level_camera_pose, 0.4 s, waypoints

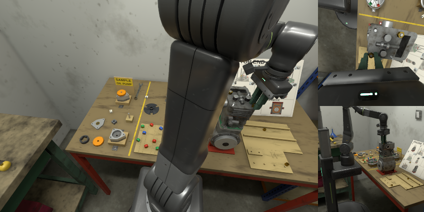R 342 384 384, 0 100 0, -10 0 99, 17. Base. Head 9 46. Camera 1517, 0 72 70, 100 0 0
R586596346500600500490500599017 B500500500 E500500

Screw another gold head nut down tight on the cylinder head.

R586596346500600500415500552017 E499499
